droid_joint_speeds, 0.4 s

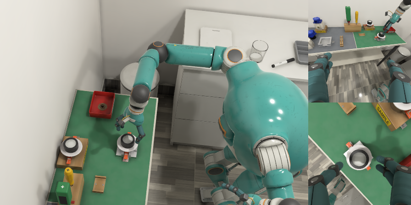R joints 109 44 -60 94 80 -95 122, 555 -26 890, 18 9 -98, 65 -76 5, 78, tips 0 -48 145, 12 47 147, -12 47 147. L joints 12 55 87 139 -66 103 -82, 296 384 1034, 71 -40 -58, -46 -89 5, 126, tips 0 75 145, 12 -74 147, -12 -74 147. Torso joints 364. Base. Camera 673 905 2305, -14 -60 -79, -99 14 6

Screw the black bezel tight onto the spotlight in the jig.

[-0.23, 0.55, 0.11, 1.31, -0.88, 0.37, 0.75, 0.37, 0.000, 0.000, 0.000, 0.000, 0.000, 0.000, 0.000, 0.000, 0.000, 0.00, 0.00, -0.01, 0.00, -0.01, 0.00, -0.01, 0.00, 0.000, 0.000, 0.000, 0.000, 0.000, 0.000, 0.000, 0.000, 0.000, 0.001, 0.000, 0.000, 0.000]
